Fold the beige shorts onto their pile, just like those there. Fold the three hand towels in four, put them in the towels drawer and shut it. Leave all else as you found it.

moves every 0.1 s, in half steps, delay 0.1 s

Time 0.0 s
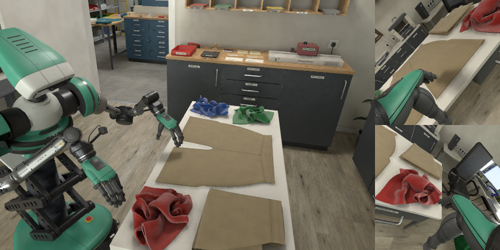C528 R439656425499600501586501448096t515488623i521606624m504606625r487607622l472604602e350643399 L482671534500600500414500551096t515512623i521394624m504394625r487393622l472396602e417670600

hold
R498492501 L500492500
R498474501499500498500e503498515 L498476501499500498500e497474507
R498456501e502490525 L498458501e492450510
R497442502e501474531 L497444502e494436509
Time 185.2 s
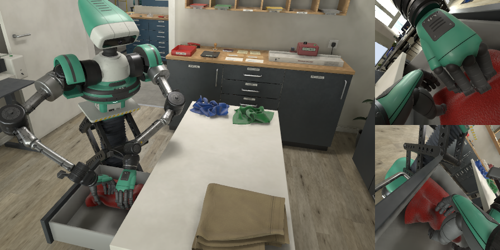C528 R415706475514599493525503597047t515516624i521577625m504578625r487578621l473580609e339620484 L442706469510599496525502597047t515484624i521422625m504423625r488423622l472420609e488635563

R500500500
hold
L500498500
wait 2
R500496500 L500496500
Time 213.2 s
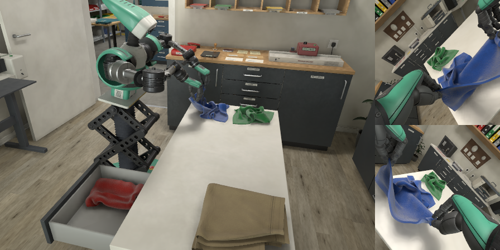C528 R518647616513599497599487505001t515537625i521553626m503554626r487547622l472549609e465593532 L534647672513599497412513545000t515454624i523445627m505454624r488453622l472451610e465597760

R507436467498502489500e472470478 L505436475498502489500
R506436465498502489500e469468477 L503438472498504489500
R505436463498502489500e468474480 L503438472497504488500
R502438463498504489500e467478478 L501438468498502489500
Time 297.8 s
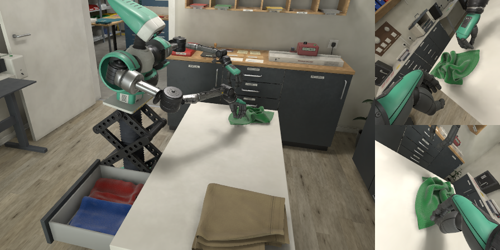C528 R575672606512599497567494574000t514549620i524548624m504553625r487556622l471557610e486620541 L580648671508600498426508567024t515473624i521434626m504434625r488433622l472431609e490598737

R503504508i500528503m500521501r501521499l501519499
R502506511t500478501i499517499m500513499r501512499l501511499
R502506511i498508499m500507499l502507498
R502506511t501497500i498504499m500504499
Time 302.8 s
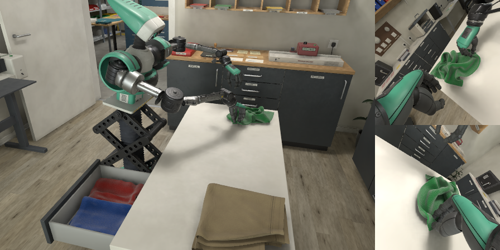C528 R576680611512599497567494574002t513533625i522550625m501550627r488547621l472549609e487623547 L580648671509600498426508567024t515473624i521434626m504434625r488433622l472431609e490598737

hold
Rm504487493
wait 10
R498498497
R497490495
R494478490
R488468484
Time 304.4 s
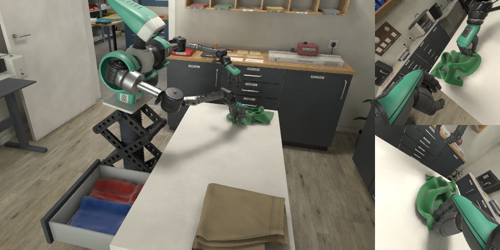C528 R576678610512599497567494574002t513533625i522550625m501550627r488547621l472549609e486623545 L580648671508600498426508567024t515473624i521434626m504434625r488433622l472431609e490598737

R482470476
R478478474
R475486469e484492456
R473490465
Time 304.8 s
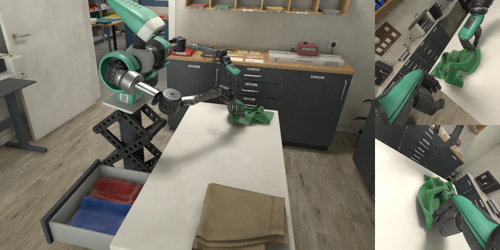C528 R571673604512599497567494574002t513533625i522550625m501550627r488547621l472549609e483621537 L580648671508600498426508567024t515473624i521434626m504434625r488433622l472431609e490598737

R472492463
R471494462
R472498463
R473500465
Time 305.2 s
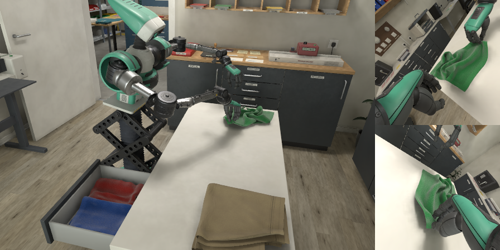C528 R565671596512599497567494574002t513533625i522550625m501550627r488547621l472549609e478621527 L580648671508600498426508567024t515473624i521434626m504434625r488433622l472431609e490598737

R473500465
R474500467
R480500477
R487500487
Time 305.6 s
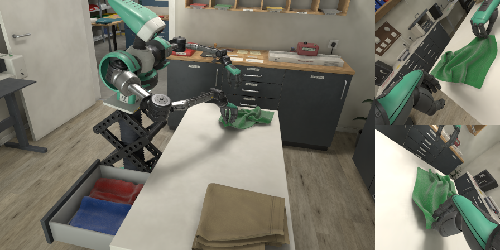C528 R560672590512599497567494574002t513533625i522550625m501550627r488547621l472549609e473622521 L580648671508600498426508567024t515473624i521434626m504434625r488433622l472431609e490598737

R493500493
hold
hold
hold
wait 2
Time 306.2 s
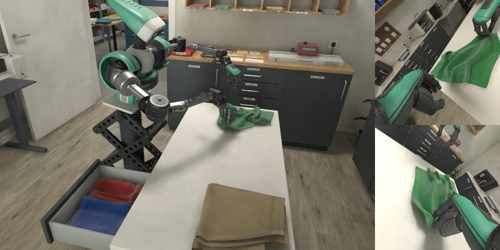C528 R559672589512599497567494574002t513533625i522550625m501550627r488547621l472549609e472622520 L580648671508600498426508567024t515473624i521434626m504434625r488433622l472431609e490598737

hold
L496502491500502500500t500505500i500495500m500494500r500495500l500495500
L491506482500506500500t500511500i500489500m500489500r500489500l500490500
L484514468502512499500t500515500i500485500m500485500r500489500l501489500
L479522456502514499500t500511500r500490500l501492500
L475528450502516499500r500494500l500494500
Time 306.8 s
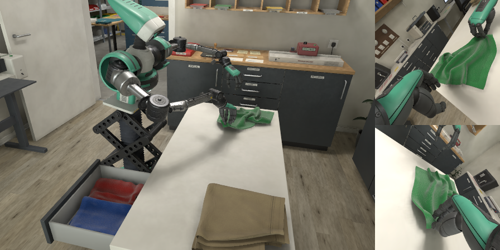C528 R559672589512599497567494574002t513533625i522550625m501550627r488547621l472549609e472622520 L578650666509600498431507572049t515485624i521421626m504421625r488422622l473420610e492599736

L475530450501518497500i500499500
L477530453501518497500
L475534454500518500500
L476536456500518500500
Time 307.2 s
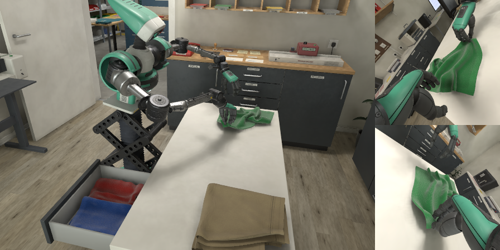C528 R559672589512599497567494574002t513533625i522550625m501550627r488547621l472549609e472622520 L573657656510599498440508580056t515488624i521418626m504418625r488418622l472415610e496600734

L477536457502518499500
L478538459502518499500
L478540462500516500500e520502487
L480544465500514500500
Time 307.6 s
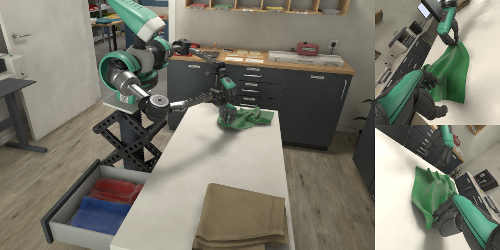C528 R559672589512599497567494574002t513533625i522550625m501550627r488547621l472549609e472622520 L568665647510599498452507587056t515488624i521418626m504418625r488418622l472415610e500602731

L482542469502512499500
L485534476502510499500
L491522487500506500500
hold
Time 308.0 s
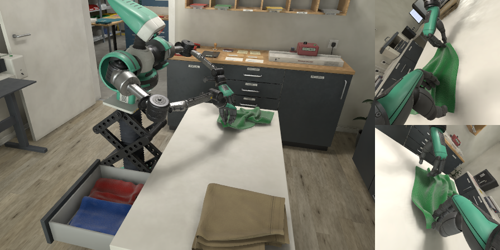C528 R559672589512599497567494574002t513533625i522550625m501550627r488547621l472549609e472622520 L565673641510599498459506591056t515488624i521418626m504418625r488418622l472415610e504603728

L497502499500502500500
hold
hold
L503512501
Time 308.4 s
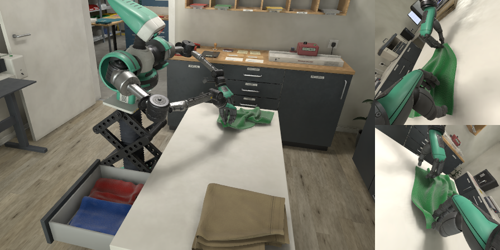C528 R559672589512599497567494574002t513533625i522550625m501550627r488547621l472549609e472622520 L564674640510599498460506592056t515488624i521418626m504418625r488418622l472415610e504604728

L504526502500500504500
L504532502
L504528502500500504500
L501516502
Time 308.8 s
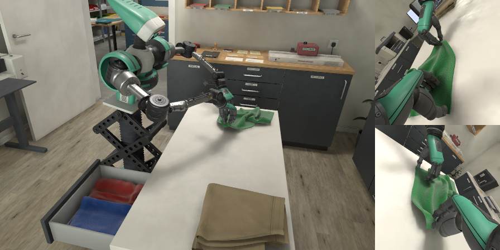C528 R559672589512599497567494574002t513533625i522550625m501550627r488547621l472549609e472621520 L565679640508600498460505592056t515489624i521418626m504418625r488418622l472415610e506605727

hold
L501514502
Lt500499501m500501501
hold
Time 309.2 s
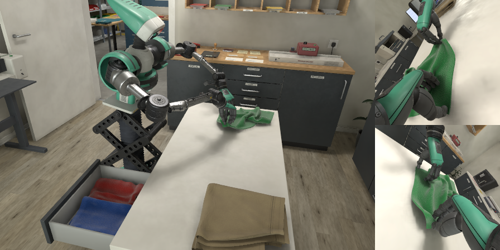C528 R559672589512599497567494574002t513533625i522550625m501551627r488547621l472549609e472622520 L565679640507600499460504592056t515489624i521418626m504418625r488418622l472415610e506605726

Lt499496501i500503500m500502501r500503500l500501500
R503500501 Lt500495500i500505500m500505500r500505500l500504500
Lm500506500r500505500
Li500505500m500506500r500505500l500503500
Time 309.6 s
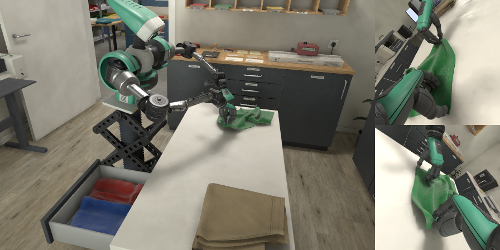C528 R559671589512599497567494574002t513533625i522550625m501551627r488547621l472549609e472622520 L565679640507600499460504592051t516489625i521422626m504423626r488422622l472419610e506605726

Li500506500m500506500r500505500l500503500
Lt499495500i500506500m500506500r500505500l500503500
Li500506500m500506500r500505500l500503500
Lt500494500i500507500m500506500r500505500l500503500
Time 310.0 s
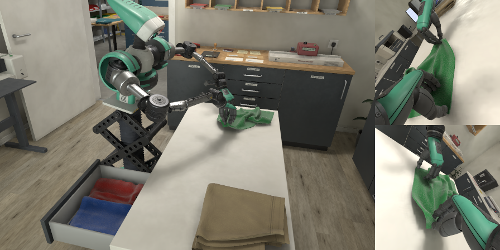C528 R559671589512599497567494574002t513533625i522550625m501551627r488547621l472549609e472622520 L565679640507600499460504592045t515488624i521428626m504430626r488428622l472422610e506605726

Lt500494500i500507500m500506500r500505500l500503500
Li500508499m500506499r500505500l500504500
Lt500493500i500508499m500506499r500505500l500504500
Li500508499m500506500r500505500l500504500
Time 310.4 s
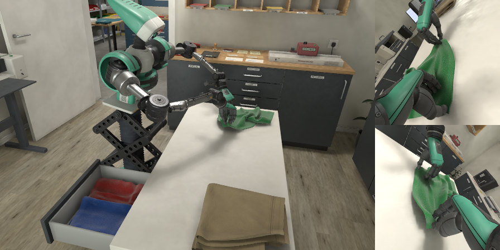C528 R559671589512599497567494574002t513533625i522550625m501551627r488547621l472549609e472622520 L566679640507600498460504592037t515487624i521434626m504437625r488434622l472427610e506605726

Lt500493500i500507499m500505500r500506500l500504500
Lt500492500i500507499m500505500r500506500l500505500
Lt501492500i500502500m500506500r500506500l500506500
Lt501492500m500506500r500506500l500506500
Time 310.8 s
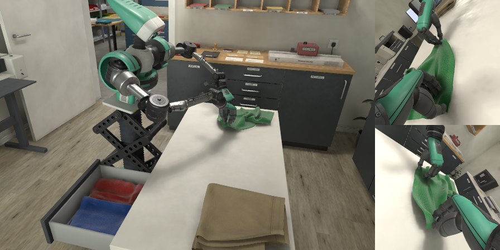C528 R559671589512599497567494574002t513533625i522550625m501551627r488547621l472549609e472622520 L566679640507600498460504592028t514483625i521438626m504443626r488441622l472433610e506605726

Lt501492500m500506500r500506500l500506500
Lt501491499m500506499r500506499l501506500
Lt501491499m500506499r500507499l501506500
Lt501492500m500506499r500506499l500506500
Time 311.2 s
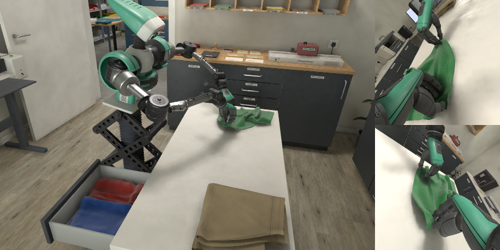C528 R559671589512599497567494574002t513533625i522550625m501551627r488547621l472549609e472622520 L566679640507600498460504592017t514476624i522438626m504450625r487448622l473441610e506605726

Lt501494500r500505500l500506499
Lt501494500l500506499
Lt501493500l500506500
Lt501493500
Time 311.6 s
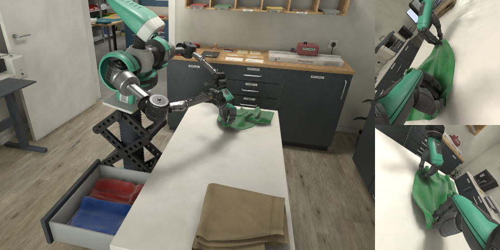C528 R559671589512599497567494574002t513533625i522550625m501551627r488547621l472549609e472622520 L566679640507600498460505592010t514471624i521438626m504453625r487452622l472449609e506605726

Lt501493500
Lt502491498i499506498m500503499
Lt503479493i499514496m501506497
Lt505468487i499520493m501510495
Lt505468485m501511494
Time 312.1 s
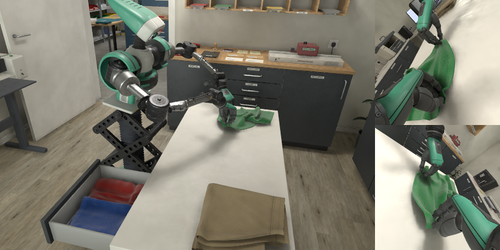C528 R559671589512599497567494574002t513533625i522550625m501551627r488547621l472549609e472622520 L566679640507600498460505592002t514465624i521446624m504452626r487453622l472451609e506605726

Li499512494
Lt505468485
Li498512495
hold
